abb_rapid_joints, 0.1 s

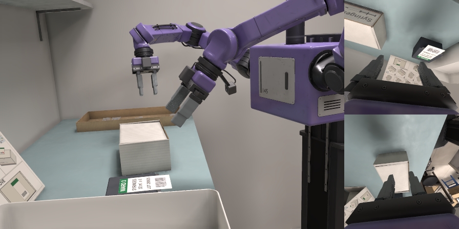R joints 134 49 55 95 -23 -90 -20, 524 -202 202, 5 31 -95, -99 13 -1, 40. L joints 160 38 24 115 -58 -35 51, 567 192 202, 60 -23 -77, 20 97 -13, 94. Torso joints 692. Base. Camera 848 998 391, -31 -92 -22, -94 34 -7
T_ROB_R: MoveAbsJ [134.5,48.7,55.1,95.1,-22.9,-90.3,-20.5], vmax, fine, tool0;
T_ROB_R: g_MoveTo 39.6;
T_ROB_L: MoveAbsJ [160.1,38.0,24.3,115.4,-58.2,-35.0,51.5], vmax, fine, tool0;
T_ROB_L: g_MoveTo 93.6;
Set_torso [692.1];
Set_base [0.0,0.0,0.0];

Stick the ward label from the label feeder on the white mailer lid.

T_ROB_R: MoveAbsJ [134.8,44.0,52.4,92.5,-24.5,-88.1,-13.0], vmax, fine, tool0;
T_ROB_R: g_MoveTo 9.9;
T_ROB_L: MoveAbsJ [160.9,39.7,21.1,117.5,-65.7,-32.8,46.1], vmax, fine, tool0;
Set_base [0.1,0.0,0.0];
